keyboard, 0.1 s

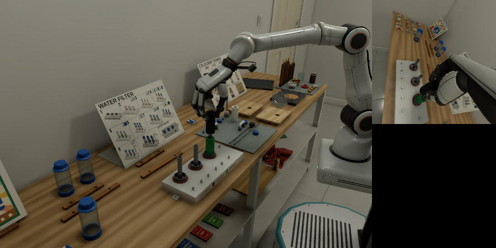R 97 489 1079, 1 100 1, -96 2 -27, 29, tips 22 40 176, 34 90 178, 8 91 178, -14 60 80, -31 60 73. Base. Camera 1517, 0 44 90, 100 0 0

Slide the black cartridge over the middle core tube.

> a14 r2 s14 x15
